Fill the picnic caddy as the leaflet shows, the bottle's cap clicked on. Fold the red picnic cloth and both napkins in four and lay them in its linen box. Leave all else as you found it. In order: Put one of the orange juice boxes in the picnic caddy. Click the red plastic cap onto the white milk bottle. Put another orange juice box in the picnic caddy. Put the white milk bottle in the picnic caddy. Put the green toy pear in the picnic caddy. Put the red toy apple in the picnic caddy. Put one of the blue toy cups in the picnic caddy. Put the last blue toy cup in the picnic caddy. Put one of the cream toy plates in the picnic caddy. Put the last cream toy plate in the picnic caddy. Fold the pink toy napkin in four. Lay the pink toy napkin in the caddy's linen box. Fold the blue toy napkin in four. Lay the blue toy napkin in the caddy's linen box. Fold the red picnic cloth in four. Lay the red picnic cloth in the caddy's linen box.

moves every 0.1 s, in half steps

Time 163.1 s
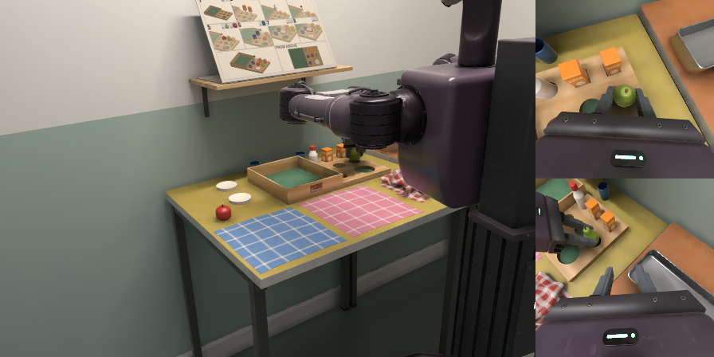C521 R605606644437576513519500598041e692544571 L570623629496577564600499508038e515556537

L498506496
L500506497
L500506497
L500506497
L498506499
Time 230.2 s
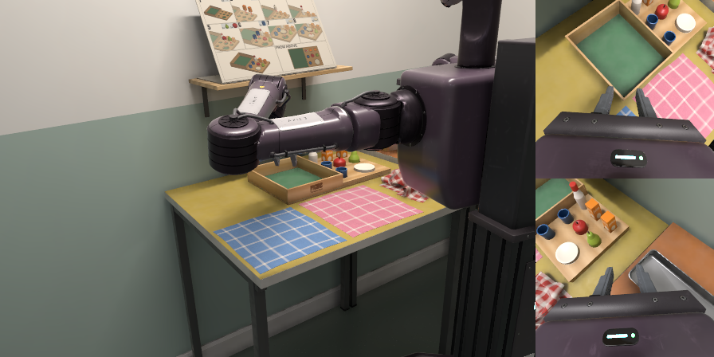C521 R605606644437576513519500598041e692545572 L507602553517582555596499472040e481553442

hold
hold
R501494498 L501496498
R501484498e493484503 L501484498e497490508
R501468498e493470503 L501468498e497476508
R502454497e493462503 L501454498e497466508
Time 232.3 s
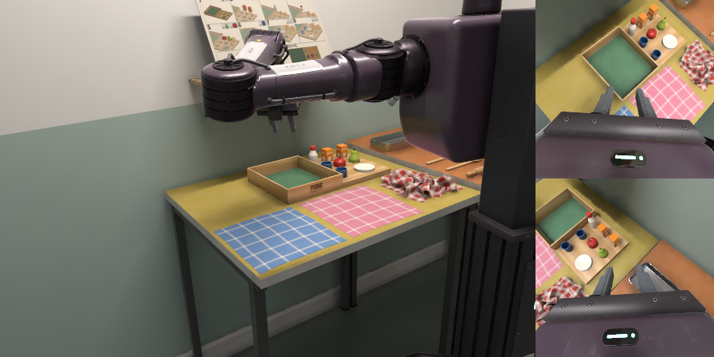C521 R605581644437576513519500598041e692520572 L507577553517582555596499472040e481529442

B486506522
B475510540
B468513552
R497490487 L497496487 B466514556
B468512551
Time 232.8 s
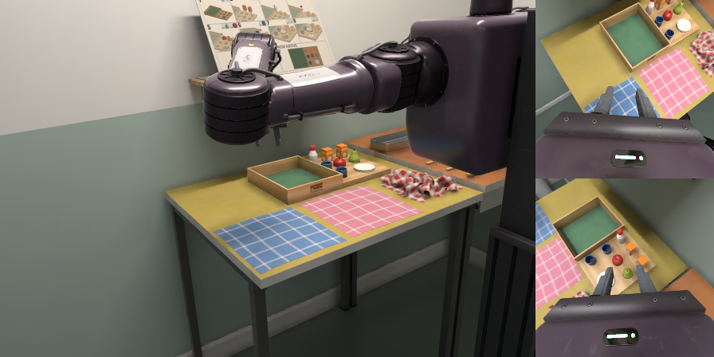C521 R574580623436576502502499600041e676519568 L494576517507581558599499489040e486530408

B476509538
L505500509499500501500 B489504519
L505500512
hold
hold
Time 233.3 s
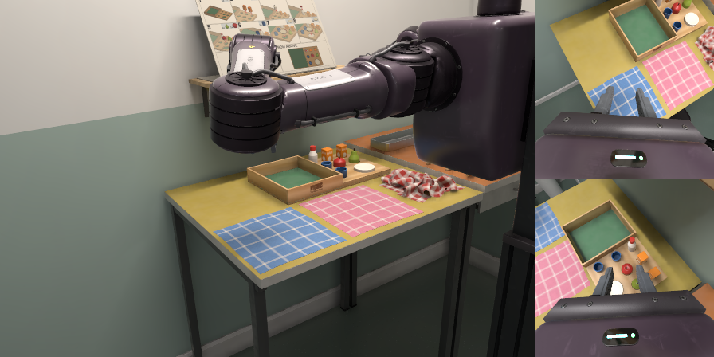C521 R567582618436577498497500600041e667520566 L492577508504582557600500494040e490529395

hold
hold
R503494495500500500500
hold
hold
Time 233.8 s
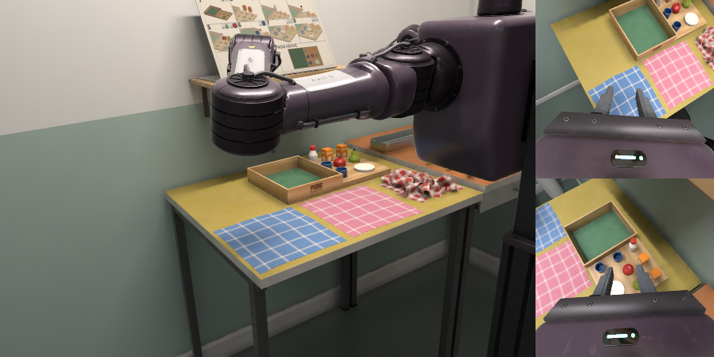C521 R567581617436577498497500600041e668519566 L492577507504582557600500494040e491529394

hold
hold
E488507
E466519
E444531
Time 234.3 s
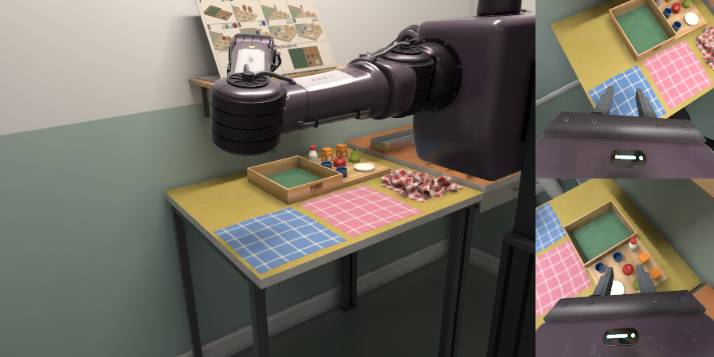C521 R567581617436577498497500600041e668519566 L492577507504582557600500494040e491529394

E438535
E453527
hold
hold
hold
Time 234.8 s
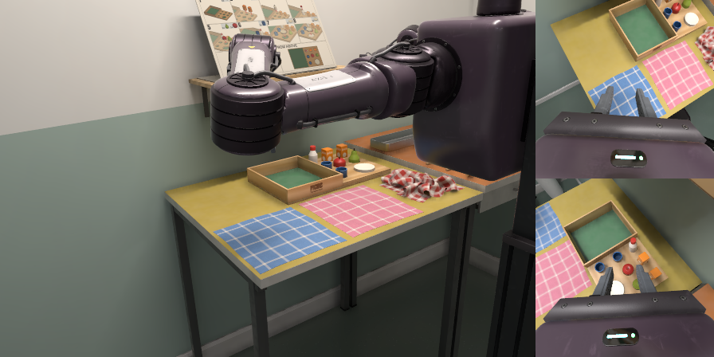C521 R567581617436577498497500600041e668519566 L492577507504582557600500494040e490529394

hold
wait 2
R503504476504488498500 L513506509500514504500
R504512453509476494500 L525514521498530511500
R505514448512474493500 L527516524497534512500
R505514448510474495500 L527514524496534510500
